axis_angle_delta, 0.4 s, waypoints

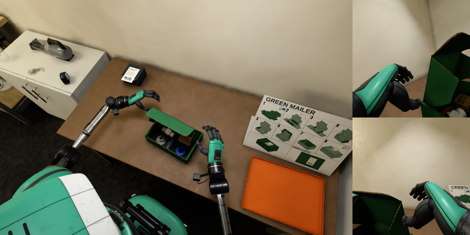R 554 -75 228, 40 79 -47, 75 0 66, 59, tips 15 11 124, 21 85 125, 4 83 125, -12 83 121, -27 85 109. L 608 242 147, 31 -75 -58, -72 22 -66, 58, tips 15 -9 124, 21 -82 125, 4 -82 125, -12 -82 122, -28 -85 110. Base. Camera 240 -224 1027, 36 32 -87, 56 -83 -7

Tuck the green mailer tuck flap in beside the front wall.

right position: -0.6 0.5 8.0; rotation: -0.91 0.39 -0.12 10.6; gripper: 5.8; thumb: 0.0 0.0 0.0; index: 0.0 -0.2 0.1; middle: 0.0 0.0 0.0; ring: 0.0 0.1 0.0; little: 0.0 0.0 0.0
left position: 3.7 -1.9 -1.3; rotation: 0.79 -0.20 -0.58 23.8; gripper: 9.5; thumb: 0.0 1.7 0.0; index: 0.0 -1.9 0.0; middle: 0.0 -2.0 0.0; ring: 0.0 -1.9 0.0; little: 0.0 -1.5 -0.5
base: 0.0 0.0 0.0
